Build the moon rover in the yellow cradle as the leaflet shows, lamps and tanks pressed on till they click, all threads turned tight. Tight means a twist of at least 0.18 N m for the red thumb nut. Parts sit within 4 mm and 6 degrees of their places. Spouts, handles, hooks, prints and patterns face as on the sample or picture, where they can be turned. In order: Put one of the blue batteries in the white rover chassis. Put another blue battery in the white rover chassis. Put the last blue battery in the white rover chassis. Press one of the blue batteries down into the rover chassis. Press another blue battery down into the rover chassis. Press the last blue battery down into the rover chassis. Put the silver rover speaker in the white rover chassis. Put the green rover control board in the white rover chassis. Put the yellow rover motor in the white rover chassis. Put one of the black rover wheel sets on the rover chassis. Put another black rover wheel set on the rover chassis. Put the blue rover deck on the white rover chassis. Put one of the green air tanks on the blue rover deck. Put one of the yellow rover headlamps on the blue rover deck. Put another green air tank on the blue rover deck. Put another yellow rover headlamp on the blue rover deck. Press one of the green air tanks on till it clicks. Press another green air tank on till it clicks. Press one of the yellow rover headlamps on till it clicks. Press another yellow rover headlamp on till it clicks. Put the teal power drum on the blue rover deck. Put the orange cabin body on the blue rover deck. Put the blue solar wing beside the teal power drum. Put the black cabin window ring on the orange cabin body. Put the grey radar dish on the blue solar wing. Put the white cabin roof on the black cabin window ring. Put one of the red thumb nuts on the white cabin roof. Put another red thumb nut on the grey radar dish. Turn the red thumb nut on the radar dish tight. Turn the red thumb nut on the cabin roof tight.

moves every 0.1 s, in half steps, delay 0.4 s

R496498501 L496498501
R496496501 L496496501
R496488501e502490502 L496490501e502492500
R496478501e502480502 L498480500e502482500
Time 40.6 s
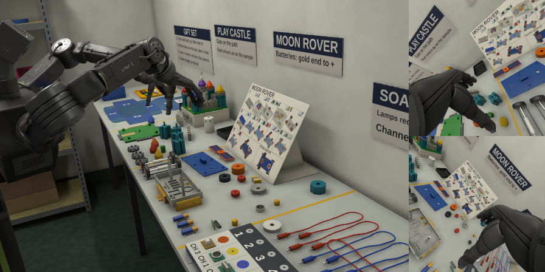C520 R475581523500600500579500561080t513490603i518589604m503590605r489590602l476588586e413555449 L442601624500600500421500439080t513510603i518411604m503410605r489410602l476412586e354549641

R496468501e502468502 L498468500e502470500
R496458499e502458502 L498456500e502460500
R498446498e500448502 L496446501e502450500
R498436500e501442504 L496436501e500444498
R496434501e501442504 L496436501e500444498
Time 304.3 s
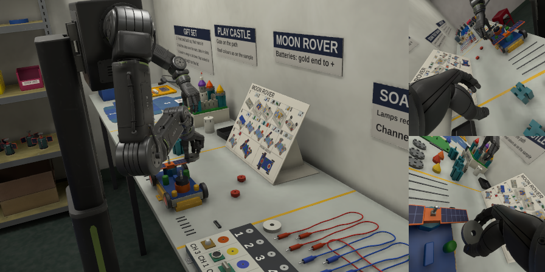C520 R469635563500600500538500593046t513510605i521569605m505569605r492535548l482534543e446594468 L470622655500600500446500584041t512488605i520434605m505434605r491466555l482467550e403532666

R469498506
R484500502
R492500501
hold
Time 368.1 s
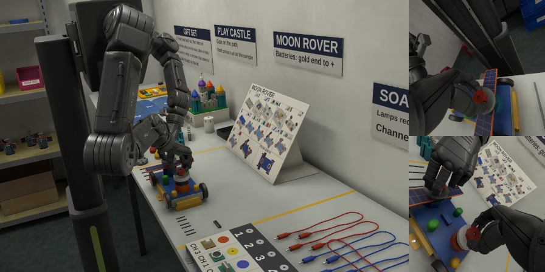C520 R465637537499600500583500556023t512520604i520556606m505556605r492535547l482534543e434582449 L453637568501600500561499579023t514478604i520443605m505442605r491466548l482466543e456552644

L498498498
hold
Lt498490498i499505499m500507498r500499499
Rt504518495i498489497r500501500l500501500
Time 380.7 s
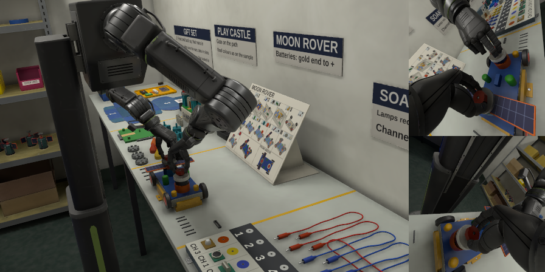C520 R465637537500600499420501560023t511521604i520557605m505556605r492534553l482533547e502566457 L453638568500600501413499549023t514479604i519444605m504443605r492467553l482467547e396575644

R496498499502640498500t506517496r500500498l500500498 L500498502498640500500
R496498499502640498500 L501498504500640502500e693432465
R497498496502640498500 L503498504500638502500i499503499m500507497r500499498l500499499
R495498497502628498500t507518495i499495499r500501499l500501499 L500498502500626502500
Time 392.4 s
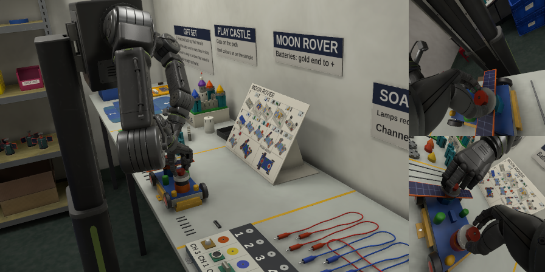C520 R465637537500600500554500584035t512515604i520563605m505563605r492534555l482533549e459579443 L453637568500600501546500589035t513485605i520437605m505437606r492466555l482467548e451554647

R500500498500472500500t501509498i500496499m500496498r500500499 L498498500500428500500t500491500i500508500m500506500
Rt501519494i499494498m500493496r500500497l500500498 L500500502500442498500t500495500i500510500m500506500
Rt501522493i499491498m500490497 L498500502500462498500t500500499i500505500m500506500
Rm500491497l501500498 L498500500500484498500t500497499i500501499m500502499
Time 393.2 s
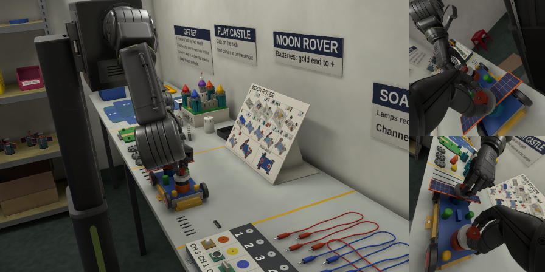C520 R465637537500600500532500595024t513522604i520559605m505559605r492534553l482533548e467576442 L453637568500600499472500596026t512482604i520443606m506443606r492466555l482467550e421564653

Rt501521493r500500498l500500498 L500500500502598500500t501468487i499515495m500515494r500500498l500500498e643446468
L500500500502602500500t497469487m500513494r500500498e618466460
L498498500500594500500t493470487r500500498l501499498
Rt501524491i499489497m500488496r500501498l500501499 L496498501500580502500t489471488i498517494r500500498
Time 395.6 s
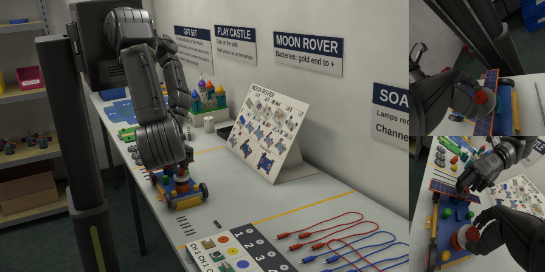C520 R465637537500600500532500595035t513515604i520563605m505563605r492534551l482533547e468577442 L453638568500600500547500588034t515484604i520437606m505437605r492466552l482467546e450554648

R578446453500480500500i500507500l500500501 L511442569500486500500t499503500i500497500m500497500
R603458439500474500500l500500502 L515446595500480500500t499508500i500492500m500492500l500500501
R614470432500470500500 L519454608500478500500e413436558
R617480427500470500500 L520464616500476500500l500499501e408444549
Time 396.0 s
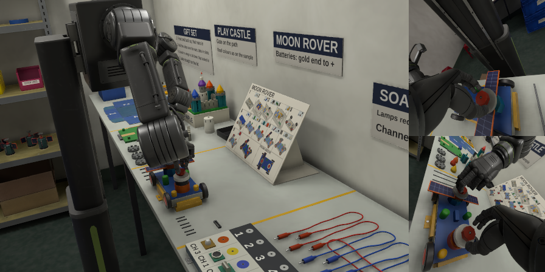C520 R468632535500600500529500596041t512513605i520566605m505566605r492533555l482533548e472573440 L453633571500600500545500589034t513484604i520437606m505437605r492466554l482468549e448551651

R616486430500472500500 L518470619500476500500e408450539
R599494442500478500500 L518476619502474500500
R575502457502484500500 L517482613502476500500
R543506474 L515490595502480500500
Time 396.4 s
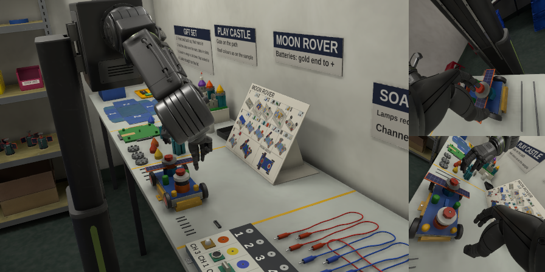C520 R486627524500600500512500599049t512509604i520570605m506571605r492533555l482533550e485554432 L457625588500600499534501594049t512491604i520430606m505430605r492466555l482468550e435540661

L512500571500486500500
R505502495500498500500 L506504542
R500500498
L499500504502498500500
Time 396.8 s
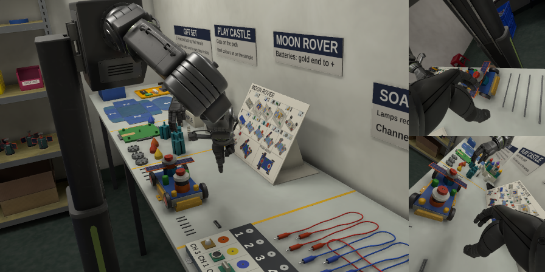C520 R500626516500600500501500600049t512508604i520571605m506571605r492533555l482533550e490543430 L460621606500600500521500598050t512492604i520429606m505429605r492466555l482467550e421535665

hold
hold
hold
hold
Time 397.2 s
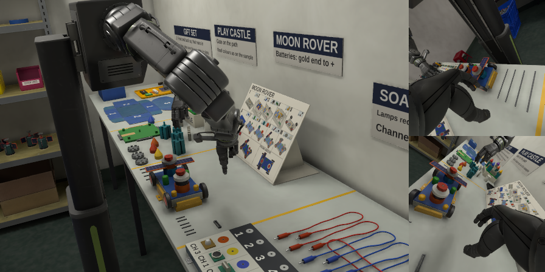C520 R501627515500600500500500600049t512508604i520571605m506571605r492533555l482533550e490543430 L461622612500600499518501598050t512492604i520429606m505429605r492466555l482467550e418534666

hold
hold
hold
hold
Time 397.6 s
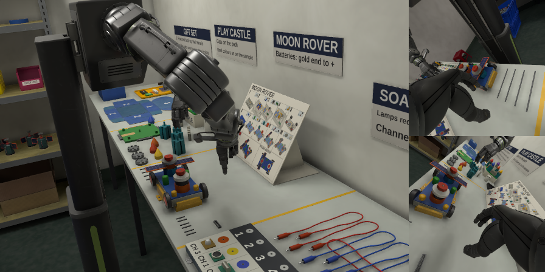C520 R501627515500600500500500600049t512508604i520571605m506571605r492533555l482533550e490543430 L461622612500600500517500598050t512492604i520429606m505429605r492466555l482467550e418534666

hold
hold
hold
hold
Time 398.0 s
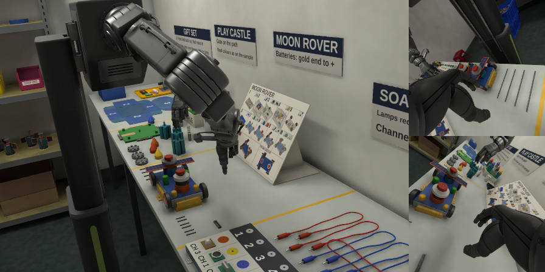C520 R501627515500600500500500600049t512508604i520571605m506571605r492533555l482533550e490543430 L461622612500600500517500598050t512492604i520429606m505429605r492466555l482467550e418534666

hold
hold
hold
hold
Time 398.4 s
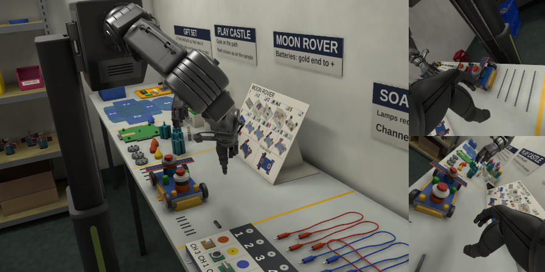C520 R501627515500600500500500600049t512508604i520571605m506571605r492533555l482533550e490543430 L461622612500600500517500598050t512492604i520429606m505429605r492466555l482467550e418534666

done
